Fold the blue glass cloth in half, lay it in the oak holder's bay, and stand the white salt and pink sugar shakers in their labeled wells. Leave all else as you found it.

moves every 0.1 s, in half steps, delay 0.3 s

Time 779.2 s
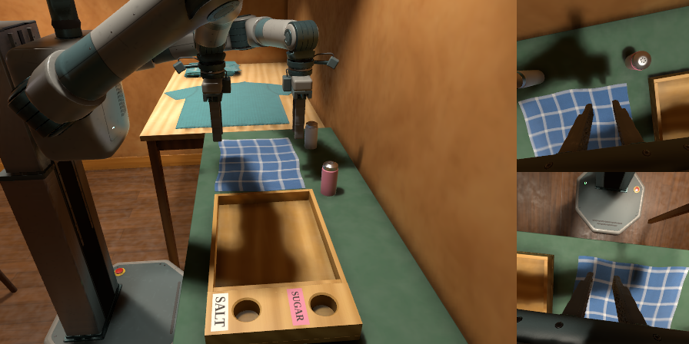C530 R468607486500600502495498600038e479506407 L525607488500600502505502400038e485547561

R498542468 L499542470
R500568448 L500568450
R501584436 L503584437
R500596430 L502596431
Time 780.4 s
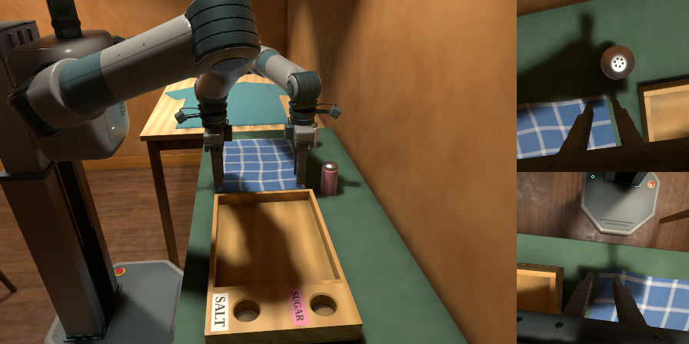C530 R469636469500600502496497600038e486524397 L526636471500600503505503400038e487563545

hold
hold
hold
R498510500498500500463 L498508502500498500462
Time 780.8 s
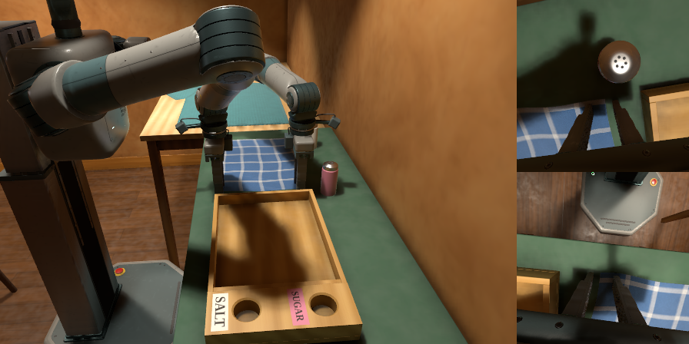C530 R469641468500600503495497600038e487528398 L526641471500600502505502400038e486567545

hold
R498510500
hold
L497508494498500502500
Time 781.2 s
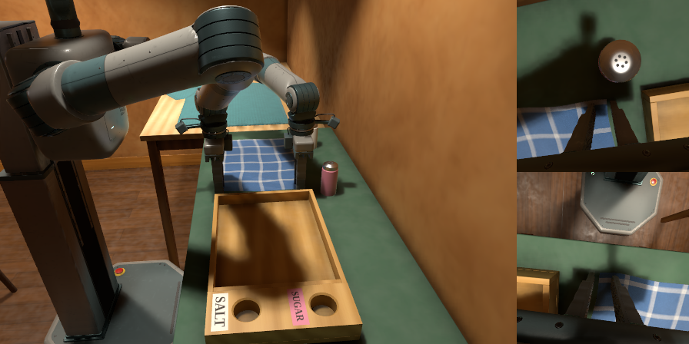C530 R469641469500600503495497600017e487529398 L526641472501600503505503400013e486567544

R497510492498500500500
hold
hold
R497488510 L496486515
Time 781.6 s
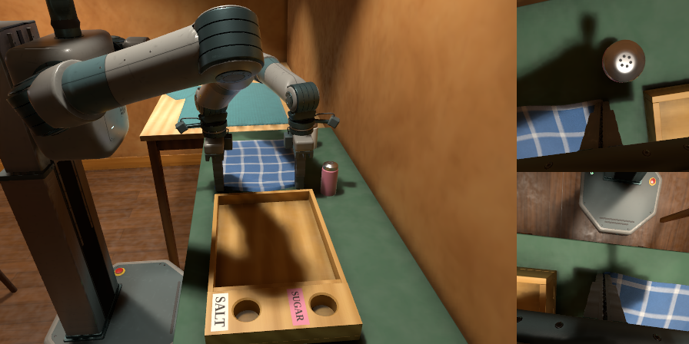C530 R469641470500600503495497600003e487529398 L526641472501600503506503400002e486567545

R494464533 L494462535
R493432561 L491430563
R489406584e489434566 L487406582
R486396592e485430568 L486394592
R487396596e482432570 L487396596
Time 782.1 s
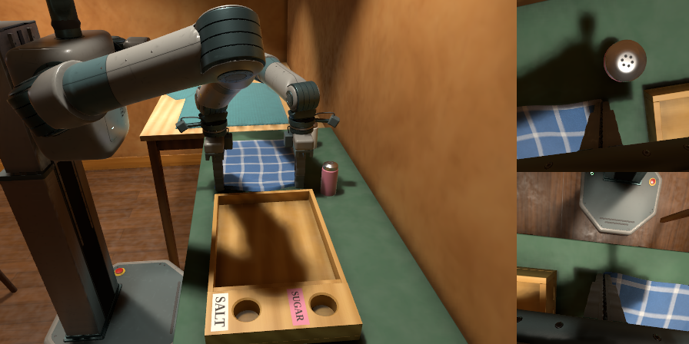C530 R469640471500600503495497600003e488528400 L526640473500600502505502400002e486566547

R487400598 L489400596500502502500
R490408604 L489408602e479446585
R489424614 L488424612
R488446624 L490444624
